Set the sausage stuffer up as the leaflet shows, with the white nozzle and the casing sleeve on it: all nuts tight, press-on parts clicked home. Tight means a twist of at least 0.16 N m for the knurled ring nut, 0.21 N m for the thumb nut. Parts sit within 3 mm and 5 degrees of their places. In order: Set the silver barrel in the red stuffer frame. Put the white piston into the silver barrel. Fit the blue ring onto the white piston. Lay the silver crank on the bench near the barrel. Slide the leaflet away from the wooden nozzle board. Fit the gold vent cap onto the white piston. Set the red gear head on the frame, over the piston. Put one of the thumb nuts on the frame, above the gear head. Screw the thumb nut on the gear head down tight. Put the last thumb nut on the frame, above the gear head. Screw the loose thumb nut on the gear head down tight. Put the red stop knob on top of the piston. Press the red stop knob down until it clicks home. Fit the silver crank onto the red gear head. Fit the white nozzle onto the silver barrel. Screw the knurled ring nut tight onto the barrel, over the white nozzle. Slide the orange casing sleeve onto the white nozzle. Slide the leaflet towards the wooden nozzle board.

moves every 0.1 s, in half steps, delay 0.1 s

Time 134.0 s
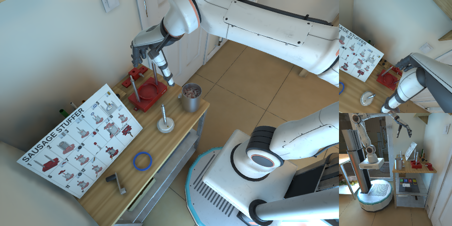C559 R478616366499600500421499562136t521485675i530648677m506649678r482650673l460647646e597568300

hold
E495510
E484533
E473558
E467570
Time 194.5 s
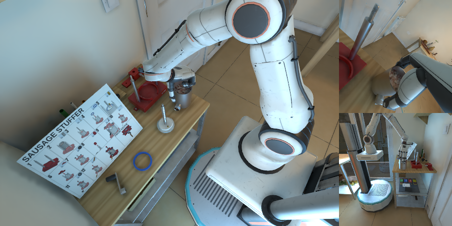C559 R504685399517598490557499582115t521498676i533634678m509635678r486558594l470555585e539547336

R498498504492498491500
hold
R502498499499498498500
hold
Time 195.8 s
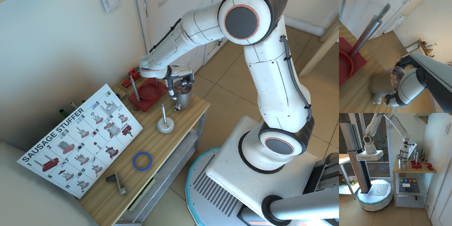C559 R504685399523596485556500583100t521510676i534630678m509631678r486558594l470555585e536549338

Rt500505500
Rt500501500i500499500
Rt501520499i499488501m500489500r500500498l500500498
Rt502541493i499477500m500478498r500500496l501500496
Rt504556486i498470499m500471496r500500496
Rr500500496l501501496
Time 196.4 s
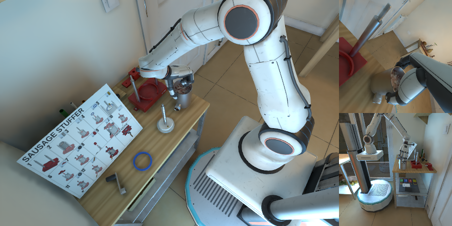C559 R504685399523596485556500583092t521516676i534629678m509630678r486557592l470556583e536549338

Rt504556485i498469498m500470495r500500496l501501496
R503486501r500501496
R503474501r500501496l500501497
R501456502t504556485m499470495r500501496l500501497
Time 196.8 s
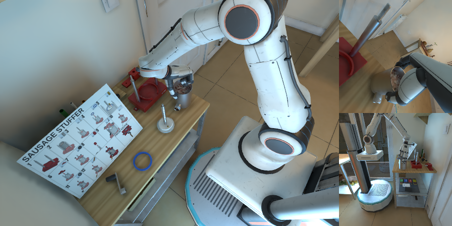C559 R504684399523596484556501583091t522517677i535628678m509630678r486558586l470557578e537549338

R500444500
R498448501r499501496l500501497
R498470501
hold
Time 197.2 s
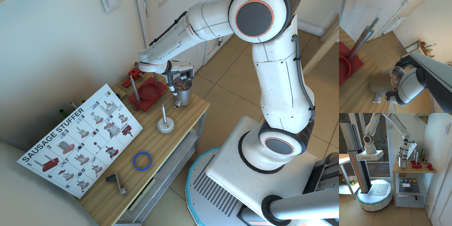C559 R504676399522596485556500583091t523517677i535628678m509629678r486558582l470558574e541546335

Ri497469498r500502499l500501499
hold
hold
R503486483502492506500
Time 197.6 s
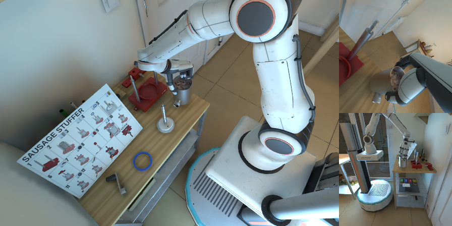C559 R504676399522596484556500583091t523517677i535628678m509629678r486560580l469559573e541546335

R501480466504480512500
R492474450501464516500
R481470445498450518500
R465466456496440515500
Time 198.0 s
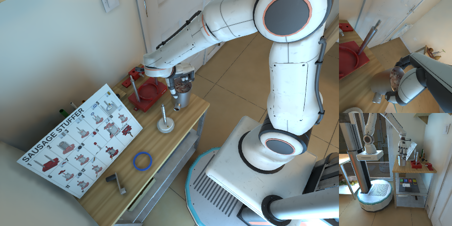C559 R503674393517598489542503591091t523517677i535628678m509629678r486560580l469559572e548541328

R454462476496438508500
R438456499498438501500
R431452516501438497500
R426452530503440493500
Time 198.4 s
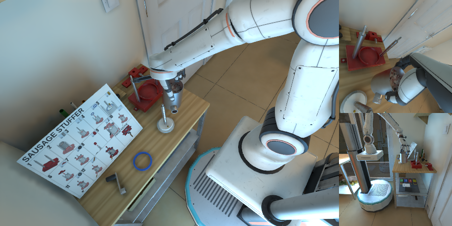C559 R493668387516599494497507600091t523517677i535628678m508629678r486560580l469559572e559536321

R420454539507442493500
R415466546508448494500
R416478551509456496500
R419496556509464499500
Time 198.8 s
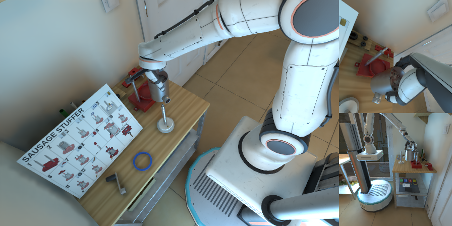C559 R476661395523597505456505590091t523517677i535628678m508629678r486560580l469559572e555537323

R424506555508472502500
R439512545507480503500
R453510535507486503500
R476502519504494502500
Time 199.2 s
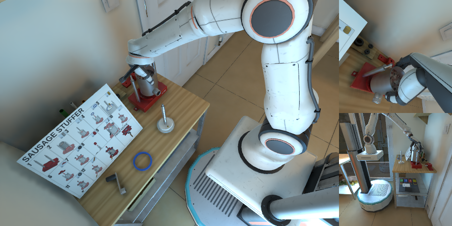C559 R459665407523596515436503577091t523517677i535628678m508629678r486560580l469559572e544543330

hold
hold
hold
hold
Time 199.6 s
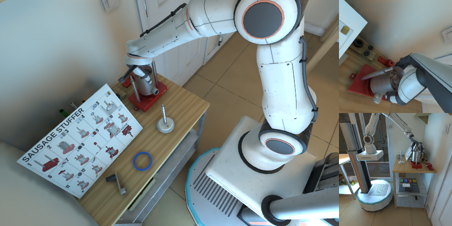C559 R457666408522596517435502576091t523517677i535628678m508629678r486560580l469559572e542544332

R501490502501500502500
R502494499501498502500
R505500494501492504500
R507502493501492504500
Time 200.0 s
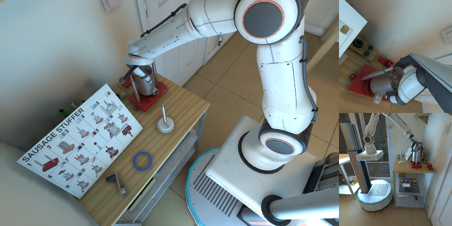C559 R457666409521596517435501576091t523517677i535628678m508629678r486560580l469559572e542544332

hold
hold
R501488497
hold
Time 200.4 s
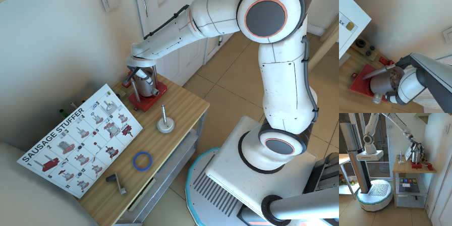C559 R458668408519597518432500573091t523517677i535628678m508629678r486560580l469559572e543544332

R502490496
R502494496500498500500
R504496495
R502498496
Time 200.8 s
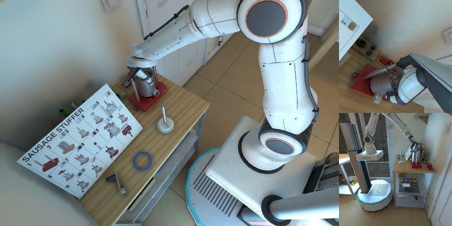C559 R458668407519597518432500573091t523517677i535628678m508629678r486560580l469559572e543544332

R501496497
R501496497
R502496499
R502496499
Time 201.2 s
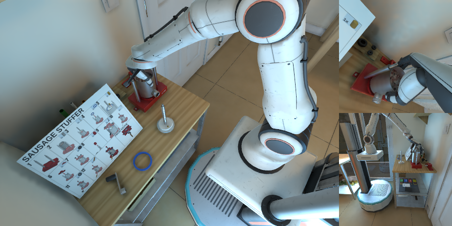C559 R458670407519597518432500573091t523517677i535628678m508629678r486560580l469559572e543544332

R502496499
R502496499
R503498498
R503502498
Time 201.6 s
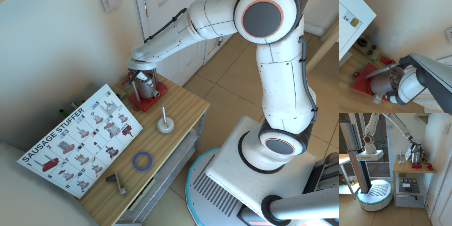C559 R458671407519597518432500573091t523517677i535628678m508629678r486560580l469559572e542544333

R501502497
R501500497
R501498497
R503498498
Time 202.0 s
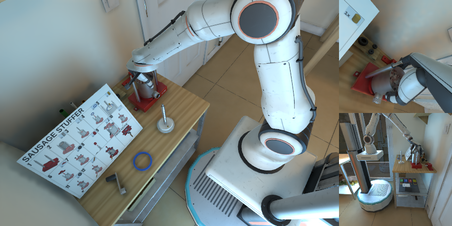C559 R458673407519596518432500573091t523517677i535628678m508629678r486560580l469559572e541545333

R503500498
R502490499
hold
hold
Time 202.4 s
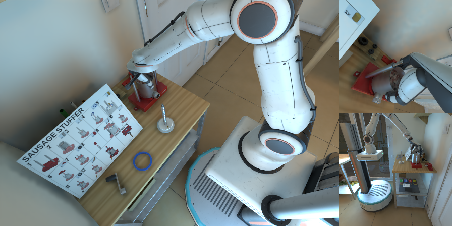C559 R458674407519597518432500573091t523517677i535628678m508629678r486560580l469559572e540545333

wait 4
R502492496
R502494496
R501496497
hold
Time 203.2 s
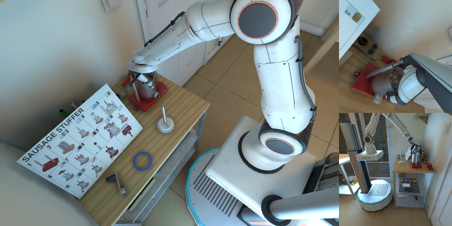C559 R458674407519597518432500573091t523517677i535628678m508629678r486560580l469559572e541545333

hold
R503498498
R503500498
hold
R503502498
hold
R504502499
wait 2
R502490499t505557484i497469498
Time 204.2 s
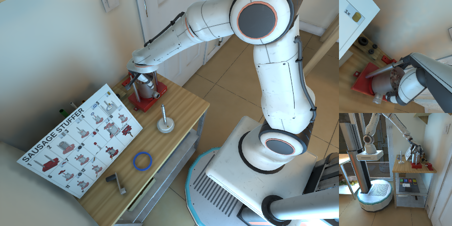C559 R458674407519597518432500573091t522517677i534628678m508629678r486560580l469559572e540545334

hold
R502490499501500502500
hold
R502490499500500500500
